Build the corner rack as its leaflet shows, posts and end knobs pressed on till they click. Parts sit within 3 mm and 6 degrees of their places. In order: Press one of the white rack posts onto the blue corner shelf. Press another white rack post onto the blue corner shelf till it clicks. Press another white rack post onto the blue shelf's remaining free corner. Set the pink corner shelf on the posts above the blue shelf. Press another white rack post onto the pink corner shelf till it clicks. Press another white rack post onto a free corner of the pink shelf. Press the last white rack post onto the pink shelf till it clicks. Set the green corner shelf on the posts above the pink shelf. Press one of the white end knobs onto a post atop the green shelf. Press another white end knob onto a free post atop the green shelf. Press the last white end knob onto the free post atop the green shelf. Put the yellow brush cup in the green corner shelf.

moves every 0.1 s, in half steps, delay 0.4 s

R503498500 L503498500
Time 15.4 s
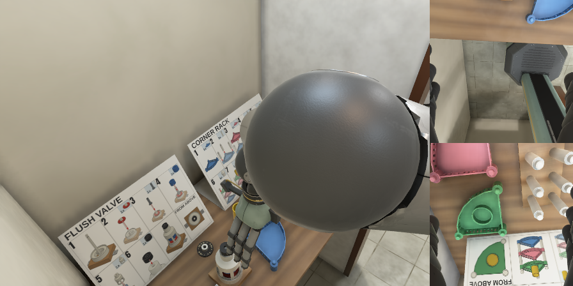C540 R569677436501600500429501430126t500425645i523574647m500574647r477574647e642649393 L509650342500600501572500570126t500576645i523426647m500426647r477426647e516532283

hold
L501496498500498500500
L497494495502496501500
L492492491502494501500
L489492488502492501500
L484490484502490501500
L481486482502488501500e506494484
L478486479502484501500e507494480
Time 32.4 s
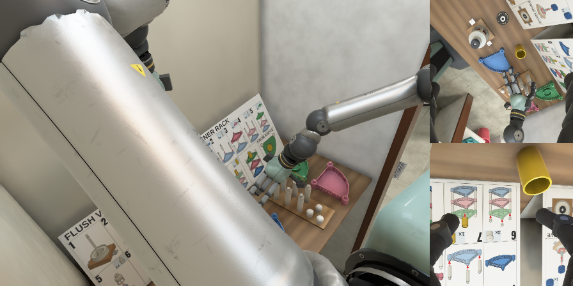C540 R521691414454587515456492410073t500449645i523602629m500539646r477602629e625599405 L458595377500600500490500600126t500576645i523426647m500426647r477426647e468514300

R527506505497484479500t500509500m500496500
R527506505497484479500t500510499
R527506505497484479500t500511499
R529506503500484479500t500503499m500494499
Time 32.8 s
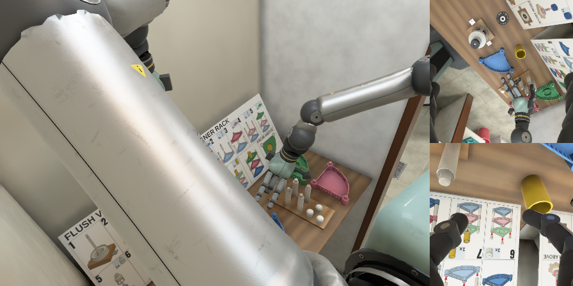C540 R528692415466594506466494406051t500459645i523602629m500527646r477602629e622594406 L458595377500600500490500600126t500576645i523426647m500426647r477426647e468514300

R527506502500484479500t500513497i500496503m500478493r500496503
R526506503500484479500t500502500i500501500m500501500r500501500
R529508503500484479500t500504501
R531512503501484483500
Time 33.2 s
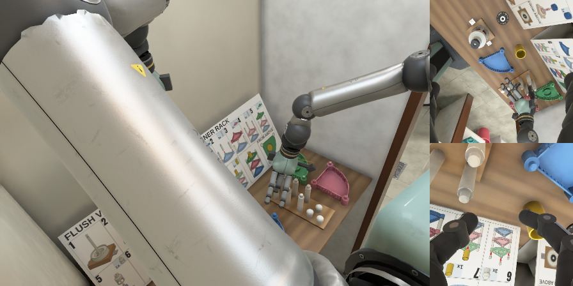C540 R535694416480598501478497403039t500468645i523602629m500525646r477602629e616592407 L458595377500600500490500600126t500576645i523426647m500426647r477426647e468514300

R531514503503486484500t500501501
R524512502502492488500
R514510502
R508506499
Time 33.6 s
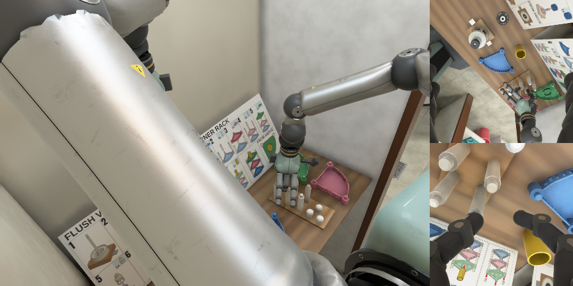C540 R541696418495600499490499401033t500473645i523603629m500523646r477603629e610590407 L458595377500600500490500600126t500576645i523426647m500426647r477426647e468514300

hold
hold
hold
R500510497
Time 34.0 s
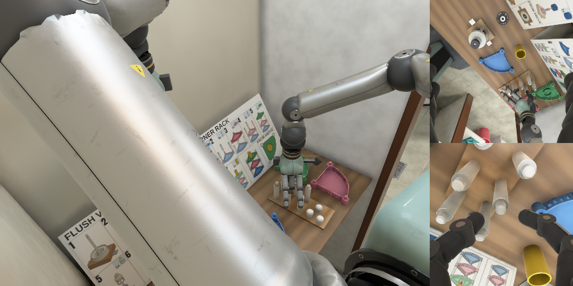C540 R545699418500600500493500400034t500473645i523603629m500525646r477603629e609591407 L458595377500600500490500600126t500576645i523426647m500426647r477426647e468514300

R500524497
R500534497
R500536497t500502500m500499500
R501528498m500498500
R501520498t500510497i500496503m500486496r500496503
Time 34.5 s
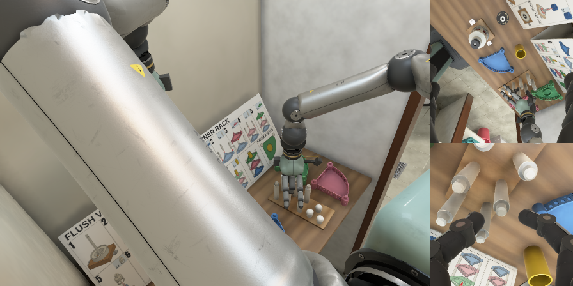C540 R545701418500600500493500400034t500473645i523603629m500525646r477603629e608593407 L458595377500600500490500600126t500576645i523426647m500426647r477426647e468514300

Rt500501500i500499500m500498500r500499500
Rt500507498i500499501m500492498r500499501
Rt500499501i500502498m500503502r500502498
Rt500503501m500499502
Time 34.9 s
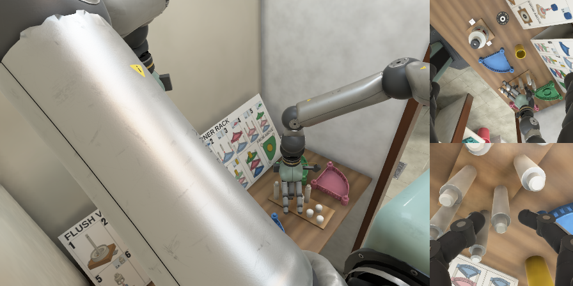C540 R545708418500600500493500400031t500475645i523603629m500524646r477603629e606596405 L458595377500600500490500600126t500576645i523426647m500426647r477426647e468514300

Rt500502501m500499502
Rt500504501m500496501
Rt500504500m500495500
Rt500506498i500500501m500490496r500500501
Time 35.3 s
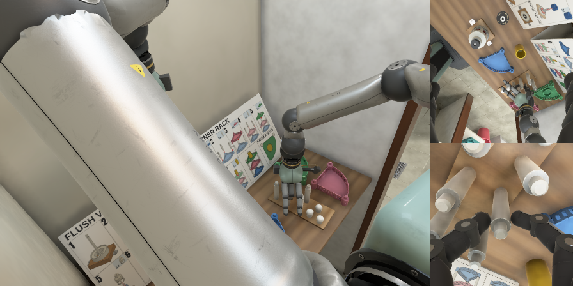C540 R545709418500600500493500400021t500480645i523602629m500518647r477602629e606596405 L458595377500600500490500600126t500576645i523426647m500426647r477426647e468514300

Rt500516493i500498502m500474487r500498502
Rt500524487i500494505m500464478r500494505
R500496497t500521489i500494505m500468482r500494505
R500484497t500521490i500494505r500494505
R500468494t500521490i500494505m500467481r500494505
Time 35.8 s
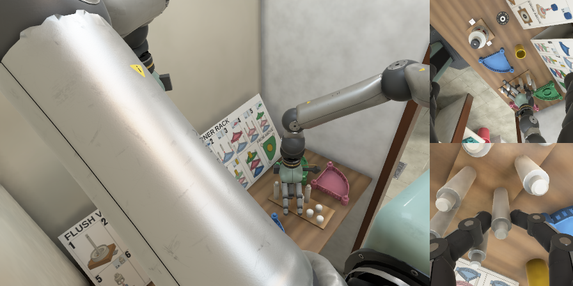C540 R545709418500600500493500400015t500483645i523602629m500515646r477602629e606596405 L458595377500600500490500600126t500576645i523426647m500426647r477426647e468514300

R496458483t500522489i500493505m500465480r500493505
R488456464i500493504r500493504e496480505
R479462435i500493504r500493504e485484503
R470472412500498500500i500493504r500493504
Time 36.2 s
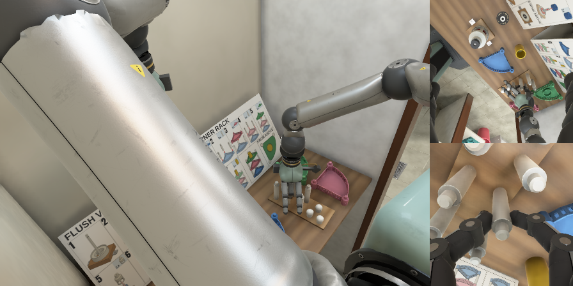C540 R545705418500600500493500400013t500484644i523595635m500515646r477595635e607595406 L458595377500600500490500600126t500576645i523426647m500426647r477426647e468514300

R464480399i500493504r500493504
R463486398498498499500i500493504r500493504
R464492399498496499500i500493503r500493503
R464494399
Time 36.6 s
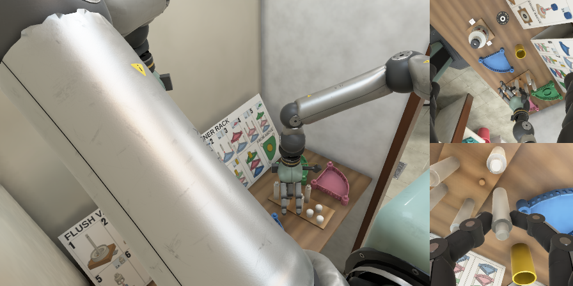C540 R540698405500600500494500400013t500484644i523587640m500515646r477587640e606592407 L458595377500600500490500600126t500576645i523426647m500426647r477426647e468514300

R464494397500498500500e436510480
R464496399500498500500e426492479
R466498406e427494475
R470502415498498499500
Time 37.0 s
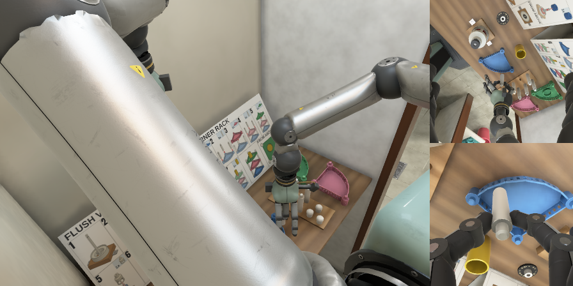C540 R532696383500600500496500400013t500484644i523578645m500515646r477578645e596595404 L458595377500600500490500600126t500576645i523426647m500426647r477426647e468514300

R480508436
R490510463
R497506485
hold
